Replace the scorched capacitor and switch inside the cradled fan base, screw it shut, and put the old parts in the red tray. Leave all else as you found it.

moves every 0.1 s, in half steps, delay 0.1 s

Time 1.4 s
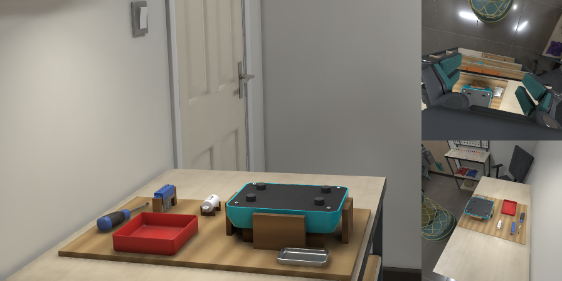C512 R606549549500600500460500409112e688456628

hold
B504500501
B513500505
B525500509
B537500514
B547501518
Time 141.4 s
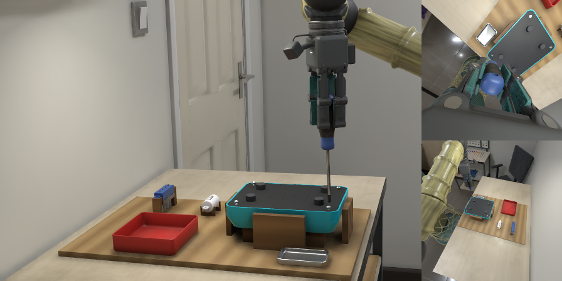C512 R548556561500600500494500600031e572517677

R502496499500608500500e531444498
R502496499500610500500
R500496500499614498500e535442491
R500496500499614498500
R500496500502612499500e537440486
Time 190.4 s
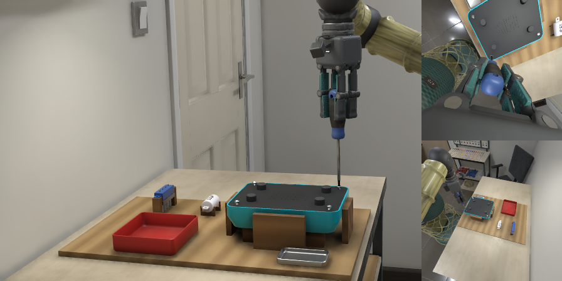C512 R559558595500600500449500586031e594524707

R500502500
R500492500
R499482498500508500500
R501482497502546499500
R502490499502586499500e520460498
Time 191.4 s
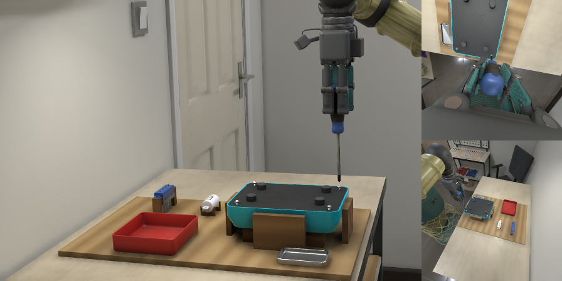C512 R559556594500600500549500587031e601510706

R500496500500608500500
R500496500500608500500e530454488
R501496497500608500500
R501496497500612500500e534448483
R502496499502612499500
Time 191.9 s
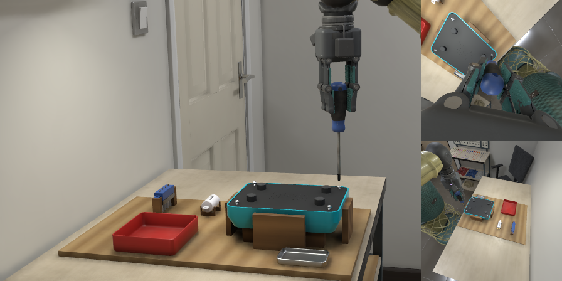C512 R559555594500600500599500514031e610497703

R500496500502612499500e534448476
R499496498500612500500
R499496498500612500500e540446473
R502496499500612500500
R502496499500612500500e541442464
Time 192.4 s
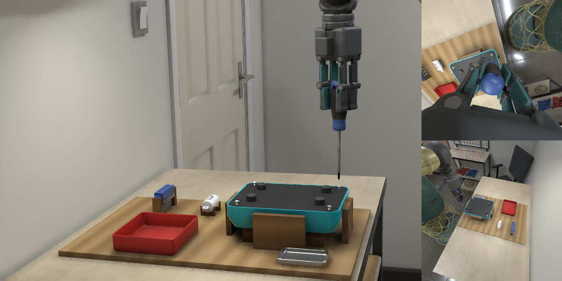C512 R559554594500600500560500420031e620482696

R500496500502616499500e542442459
R500496500502618499500
R501496497500616500500e549438444
R501494497501618502500e550438440
R500496500500618500500
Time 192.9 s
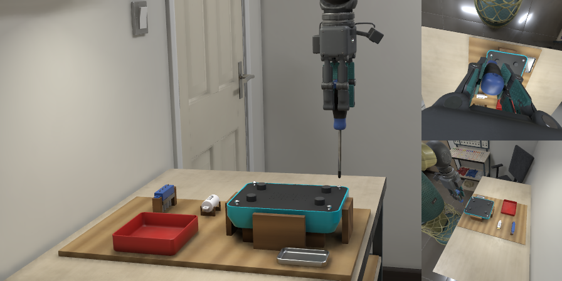C512 R560554594501600500457500410031e632466684

R500498500500618500500e554438420
R499496498502616499500e554442413
R499496498502614499500e552444406
R500496500501578502500
R500498500501532502500
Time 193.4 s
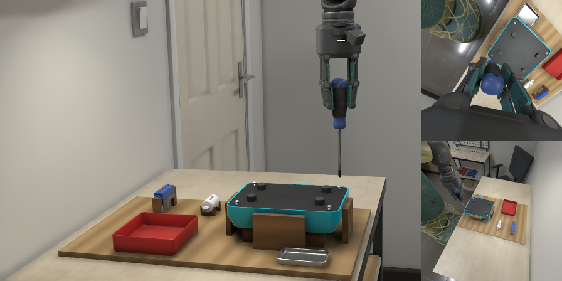C512 R560553594501600500400501506031e646450662

hold
hold
R500506500e490508514
R501514497e481512521
R500518500e478514522
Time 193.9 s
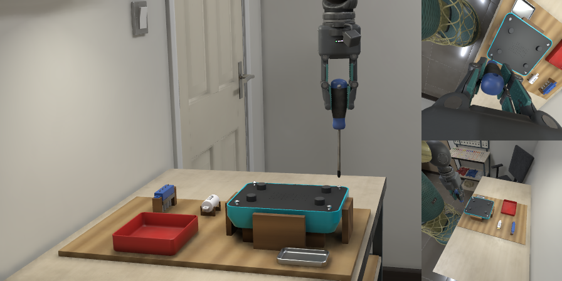C512 R560554594500600500401500512031e648448659

R500520500e480514521
R501516497e485510513
R501512497
R500508500
R500506500500492500500
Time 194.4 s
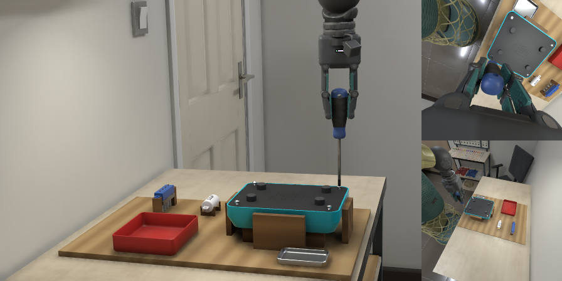C512 R560558594500600500401500512031e644451663

R500506500499450498500e473526540
R500506500499406498500e453550576
R501506502499386498500e444564587
R500506500499380498500e445568583
R501504497500380500500e445568572
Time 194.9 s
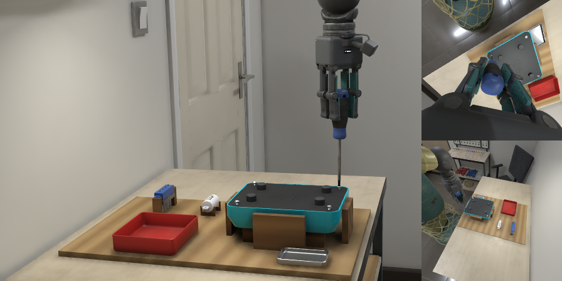C512 R560559594500600500416500446031e636459676

R501504497500384500500
R500504500497394499500e455560555
R500504500497406499500e469548540
R500504500498406501500
R500504500498396501500
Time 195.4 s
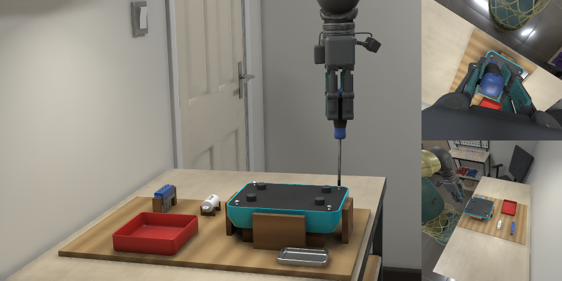C512 R560558594500600500500500400031e625474690

R500504500498388501500e459558536
R498504501497386499500e456564539
R498504501497386499500e459564534
R499504498497388499500e461562529
R499504498498388501500
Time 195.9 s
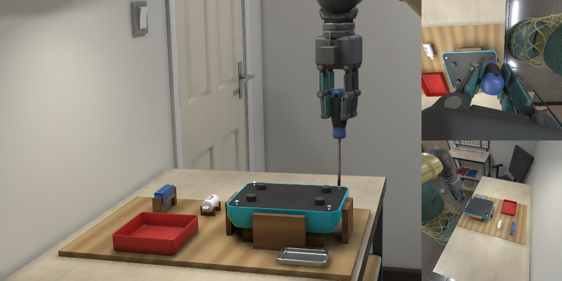C512 R560558594500600501586500449031e615488699

R499504498497386499500e464558524
R500504500497386499500
R500504500499388498500e466556517
R500504500500390500500
R499504498500390500500e468554512
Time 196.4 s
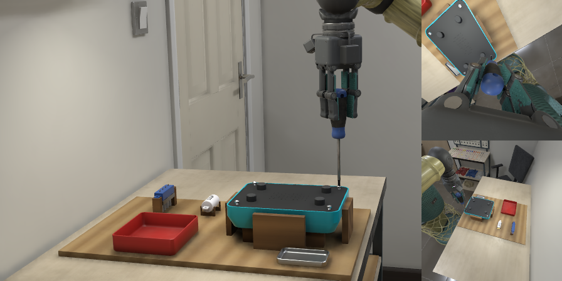C512 R559558594500600501587500549031e607502704

R499504498497390499500
R500504500497390499500e470554510
R500504500497392499500
R500504500498392501500e473552507
R499504498500392500500
